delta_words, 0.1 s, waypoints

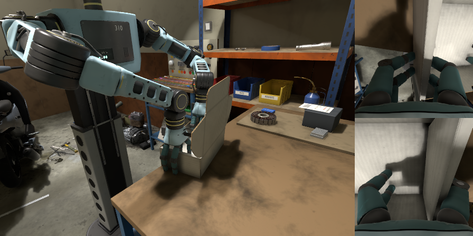R -21 391 548, 0 100 0, -50 0 -87, 83, tips 19 -50 131, 19 49 132, -19 48 131, -19 -50 131. L 79 379 732, -8 99 -13, -51 -15 -85, 4, tips 19 17 128, 19 -3 127, -19 -3 128, -19 17 128. Base. Camera 1257, -2 39 92, 100 6 0

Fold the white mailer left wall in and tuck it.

R left 2 down 9 tipnear 2 tipleft 1 close 1t500501501i500499500m500499500r500502501 L up 1 near 2 tipnear 10 tipleft 6 close 4t500492497i500521486m500525482r500480491 B500500500
